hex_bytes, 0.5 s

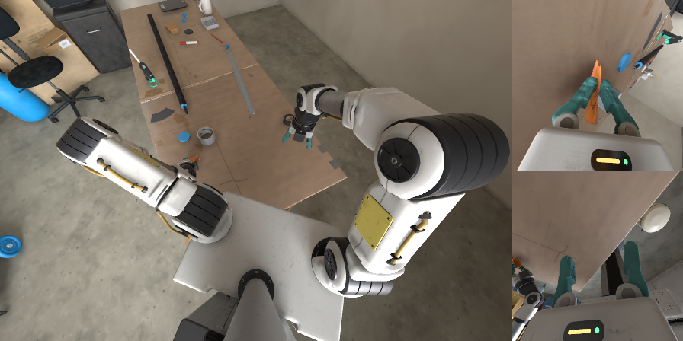R 144 537 375, 0 100 0, 95 0 -32, 72. L -315 754 412, -28 62 73, -20 -78 59, 1. Camera 791, 0 90 44, 100 0 0

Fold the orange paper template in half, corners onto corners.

8008008008008008000007E47688257577FB7D6FFF
